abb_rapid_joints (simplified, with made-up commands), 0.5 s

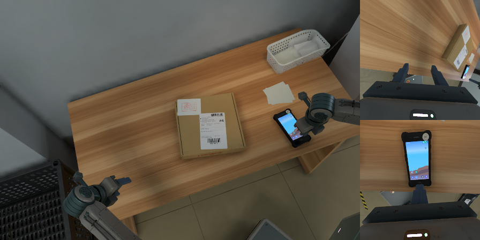R joints -20 54 120 49 -89 46, 342 -445 825, -1 -1 -100, -38 -93 1, 0. L joints 40 4 65 36 -103 -3, 709 173 887, 2 -52 -85, -16 -84 51, 60. Torso joints 791. Camera 312 163 1904, 36 -28 -89, -74 -67 -9
T_ROB_R: MoveAbsJ [-20.4,54.3,119.5,49.3,-88.6,45.8], v10, fine, tool0;
T_ROB_R: g_MoveTo 0.0;
T_ROB_L: MoveAbsJ [40.4,4.2,64.5,35.9,-102.6,-3.1], v10, fine, tool0;
T_ROB_L: g_MoveTo 60.0;
Set_torso [790.9];

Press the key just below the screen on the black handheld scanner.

T_ROB_R: MoveAbsJ [-20.1,49.7,116.8,45.5,-88.6,42.3], v40, fine, tool0;
